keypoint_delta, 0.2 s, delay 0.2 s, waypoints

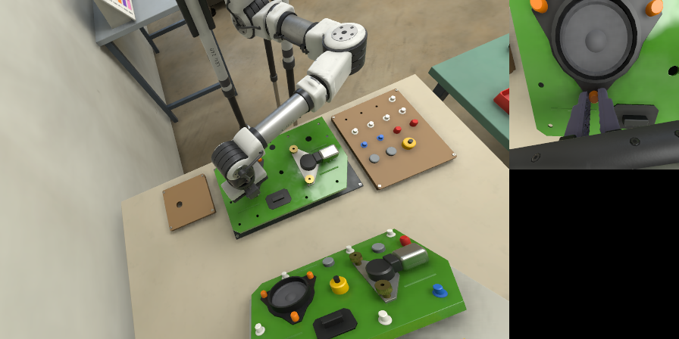R -139 648 213, -1 100 0, 82 1 58, 13. Base. Camera 705, -18 90 40, 98 20 0

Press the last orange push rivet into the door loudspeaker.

R500516500511500507490500493
